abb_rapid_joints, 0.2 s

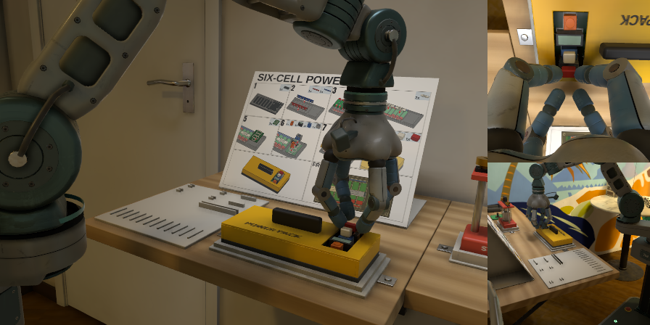R joints 69 -15 29 86 -1 65 -81, 379 -506 866, 2 0 -100, 89 46 1, 26, tips 0 -24 157, 23 0 157, 0 21 156, -20 0 156. Torso joints 490. Base. Camera -248 -485 1095, 94 23 -24, 24 -97 2
MoveAbsJ [68.9,-14.7,28.6,86.0,-1.4,64.6,-80.5], vmax, fine, tool0;
g_MoveTo 26.1;
Set_thumb [0.0,-24.1,156.7];
Set_index [23.3,0.0,156.8];
Set_middle [0.0,21.0,155.9];
Set_ring [-20.3,0.0,155.6];
Set_torso [490.2];
Set_base [0.0,0.0,0.0];

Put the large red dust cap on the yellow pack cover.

MoveAbsJ [70.8,-14.4,25.3,91.4,-6.8,58.8,-78.0], vmax, fine, tool0;
g_MoveTo 24.8;
Set_thumb [0.0,-22.3,156.2];
Set_index [20.3,-1.0,155.8];
Set_middle [0.0,21.3,155.3];
Set_ring [-20.4,0.0,155.3];
